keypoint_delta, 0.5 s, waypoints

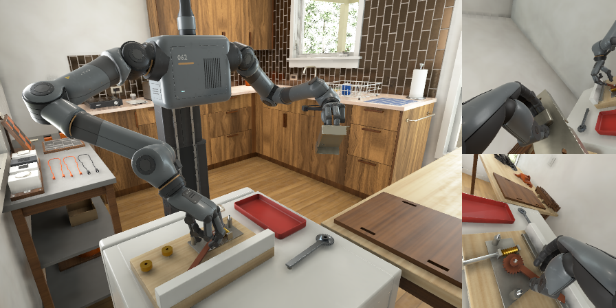R -77 409 562, 2 100 0, 94 -2 -35, 23, tips 17 27 124, 25 66 124, 6 67 125, -13 41 67. L 312 247 874, -12 73 -67, 12 68 72, 24, tips 17 -24 123, 25 -65 124, 6 -65 125, -14 -43 57. Camera 482, -1 33 94, 100 4 0

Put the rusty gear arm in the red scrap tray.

R499521500496500502505500499t500500500i500500500m500500500r500500499 L500500500498489489502509511t503475493i499512496m500512495r500500500
